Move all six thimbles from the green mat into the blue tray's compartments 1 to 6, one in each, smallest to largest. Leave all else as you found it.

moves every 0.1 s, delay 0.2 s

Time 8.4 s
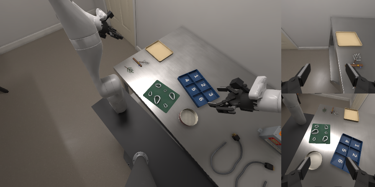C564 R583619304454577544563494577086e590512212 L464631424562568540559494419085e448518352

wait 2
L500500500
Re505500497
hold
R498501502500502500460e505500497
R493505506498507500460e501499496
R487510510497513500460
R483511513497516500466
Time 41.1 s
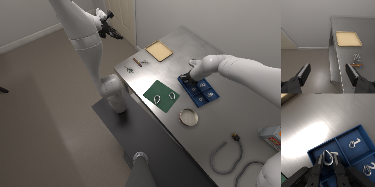C564 R577665356502593537600500496025e576539266 L464631423562568540559494419085e448518352

hold
hold
hold
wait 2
R500491500
R499481499
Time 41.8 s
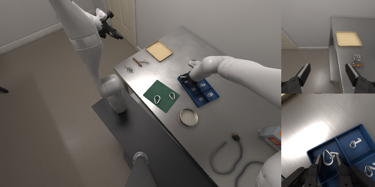C564 R577666355502593537600500496035e576539267 L464631424562568540559494419085e448518352

R491470492500498500500
R482469481499495500513
R472476473499493500500
R468488468498492500500
R465498464498491500500
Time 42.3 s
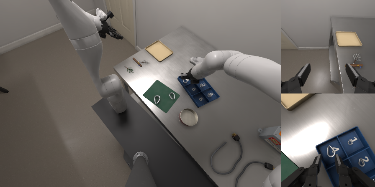C564 R573654351500593537600500499035e576532259 L464631424562568540559494419085e448518352

R466503465499491500500
R470511470499492500500
R477517476499493500500
R486516485
R491513491500498500500
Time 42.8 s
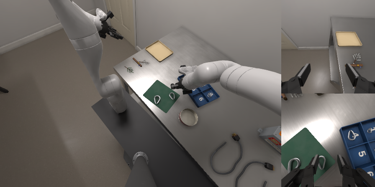C564 R555653333495594534599500515048e571525249 L464631424562568539558494419085e448518352

R496507496
hold
R500500501
hold
hold
hold
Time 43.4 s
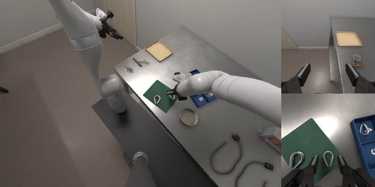C564 R551659328494594534598500520048e569526249 L464631424562568540559494419085e448518352

R500506500
R500512500
R500515499
R500512500
R500510501
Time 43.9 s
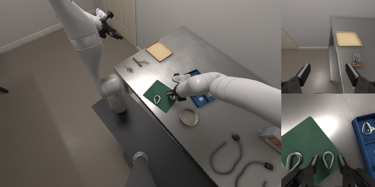C564 R551663328493594534598500520048e569528252 L464631424562568540559494419085e448518352

R500507500
R500504500
hold
hold
R500500500500500500460
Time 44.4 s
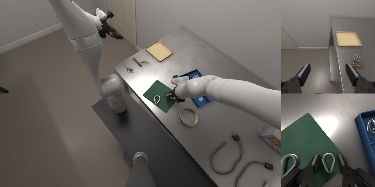C564 R551666329493594534598500520048e568529254 L464631424562568540559494419085e448518352

R500500500500500500460
R500500500500500500460
hold
R500499500500500500460
R502500500500500500464
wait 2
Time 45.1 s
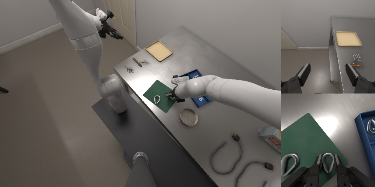C564 R551666329493594534598500520029e568529254 L464631424562568540559494419085e448518352

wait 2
R501493500
R503483501500501500500
R511471505500505500500
R522469506499510500500
R534474509500514500500
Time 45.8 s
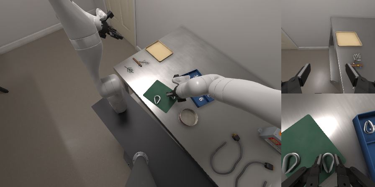C564 R551663329493594534598500519029e569527252 L464631424562568540559494419085e448518352

R541484512500516500500
R544494513500516500500
R545500513501515500500
R538508510500514500500
R531511509500512500500
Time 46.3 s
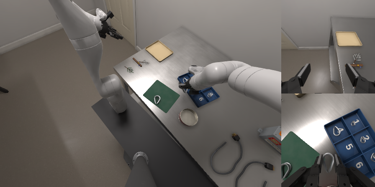C564 R570651334502594535600500493029e572524247 L464631424562568540559494419085e448518352

R520512505500507499500
R513509503501504499500
R505505501
hold
hold
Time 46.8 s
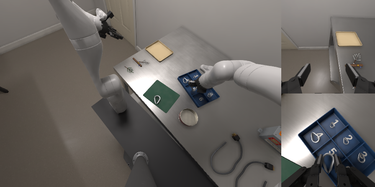C564 R585656338508594534597500475029e574528253 L464631423562568540559494419085e448518352

R500500500
R500501500
R500507500
R500514500
R501517500
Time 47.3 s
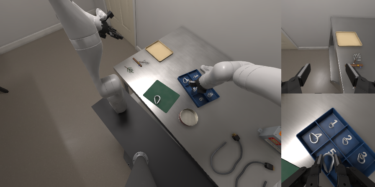C564 R585657338509594534597500475029e574528253 L464631424562568540559494419085e448518352

R500515500
R500512500
R500509500500500500511
R500504500
hold
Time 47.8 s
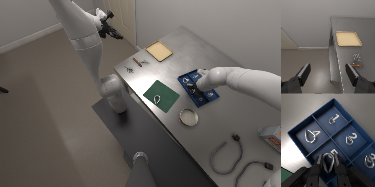C564 R586665338509594534597500475029e574532258 L464631423562568540559494419085e448518352

hold
hold
hold
R500490500
R498479500
R487468498500499500500
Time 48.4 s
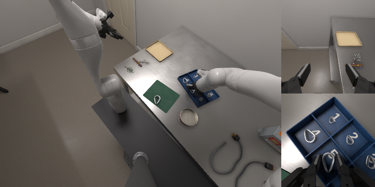C564 R586666338509594534597500475040e574532259 L464631424562568540559494419085e448518352

R474468493499498500514
R462474491500497500500
R455484488500496500500
R450493486499496500500
R450496487500496499500e472497487
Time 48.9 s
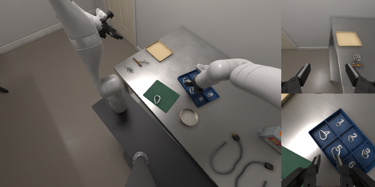C564 R575651336507594534597500478040e569525248 L464631424562568540559494419085e448518352

R450499487500495499500e472499489
R450501486500495500500e475500490
R451504486499496500500
R452508487499496500500
R459515490500496500500
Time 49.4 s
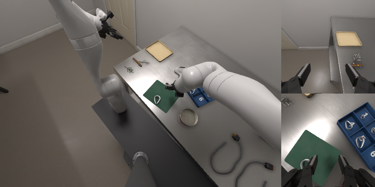C564 R547649328505594535599500486054e555523241 L464631424562568539559494419085e448518352

R469520492500497500500
R481520495500498500500
R488515497
R496508499
R499502499
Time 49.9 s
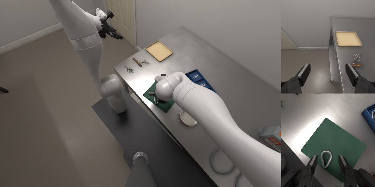C564 R527658323503594535600500493054e542528242 L464631424562568540559494419085e448518352

hold
hold
R500506500
R501511500
R501515499
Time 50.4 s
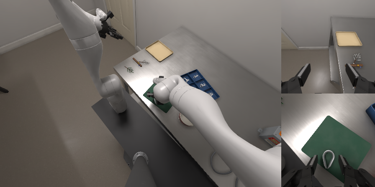C564 R526659322503594535600500493054e542528242 L464631424562568540559494419085e448518352

R500513501
R500511500
R501507500
hold
R500501500
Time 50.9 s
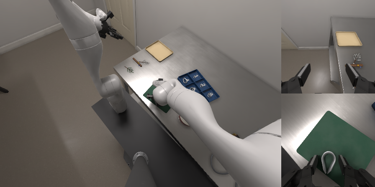C564 R526666322503594535600500493054e540531246 L464631424562568540559494419085e448518352

R500500500500499500460
R500500500500499500460
R500500500500500500460
hold
hold
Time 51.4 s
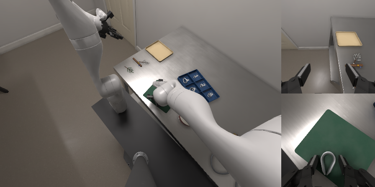C564 R527667322503594534600500493054e540532246 L464631424562568540559494419085e448518352

R500500500500500500460
R501501500500500500490
R501501500500500500490
R501501500500500500490
hold
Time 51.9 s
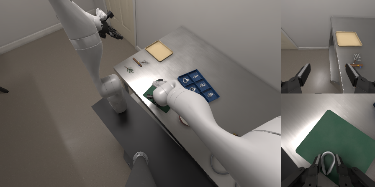C564 R526666322502594535600500493035e540531246 L464631424562568540559494419085e448518352

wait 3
R502490500
R505479499500501500500
R515467500500502501500
R530466499499504500500
R544472500499506500500
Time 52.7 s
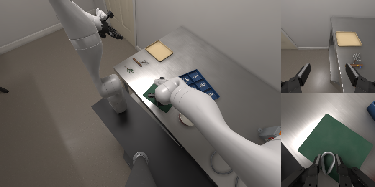C564 R528660322502594535600500492035e542529243 L464631424562568540559494419085e448518352

R549483499499506500500
R553492498500505500500
R554495498500505500500
R554499498500506500500
R554500499500506500500
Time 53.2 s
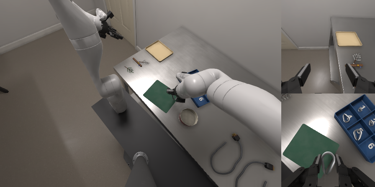C564 R557649321506594533598500481035e560520237 L464631424562568540559494419085e447518352

R554502498499506500500
R553504498499506500500
R546510499500505500500
R538515499500504500500
R526516499500503499500
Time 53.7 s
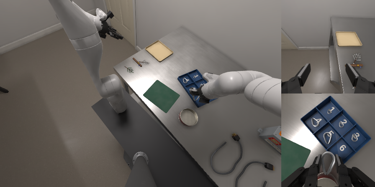C564 R584650321509594532596500471035e571520238 L464631424562568540559494419085e447518352

R515513500
R505508500500501500500
hold
hold
hold
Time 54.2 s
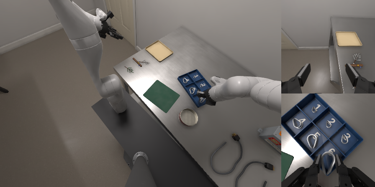C564 R594657320511594531595500467035e577522244 L464631424562568540559494419085e448518352

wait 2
R499507500
R499514501
R499518500
R500515500
R500513499
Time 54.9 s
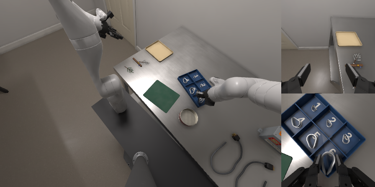C564 R594660320511594531595500467035e576524246 L464631423562568540559494419085e448518352

R500509499500500500511
R500504500
hold
hold
hold
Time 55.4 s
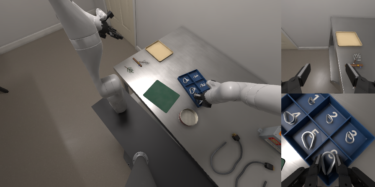C564 R594666320511594531595500467035e577526251 L464631424562568540559494419085e448518352

hold
hold
hold
R500490500
R500478499
R499463498
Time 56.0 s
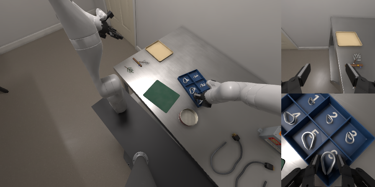C564 R594666320511594531595500467046e577526251 L464631423562568540559494419085e448518352

R499456492500500500540
R498453483
R497457473
R496464470
R497471473
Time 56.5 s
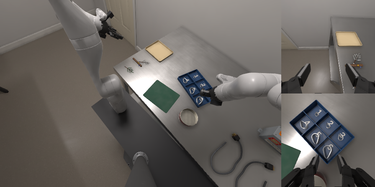C564 R593644315511594532595500468051e576517233 L464631424562568539559494419085e448518352

R498480479
R498487486
R499495493
hold
hold
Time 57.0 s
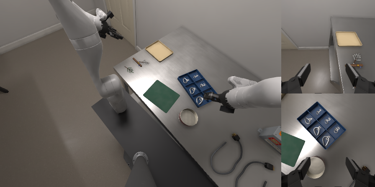C564 R592631303511594532595500468086e577511213 L464631424562568539559494419085e447518352

hold
R500500500
hold
hold
hold
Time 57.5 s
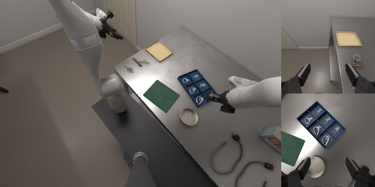C564 R592631303511594532595500468086e577511213 L464631424562568540559494419085e448518352

hold
hold
hold
hold
hold
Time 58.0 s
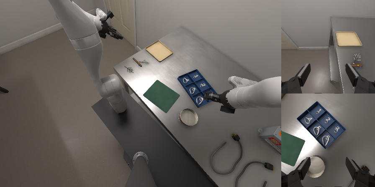C564 R592631303511594532595500468086e577511213 L464631424562568540559494419085e448518352

done
